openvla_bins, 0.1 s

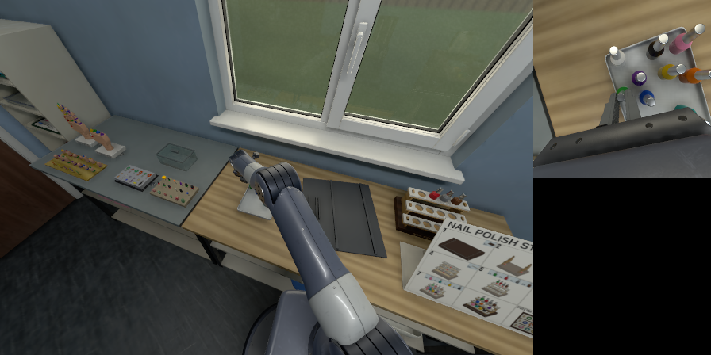R -79 15 976, 12 37 92, 94 27 -23, 14. Base. Camera 810, 0 -66 -75

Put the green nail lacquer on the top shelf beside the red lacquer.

128 120 119 128 128 128 21 128 128 128
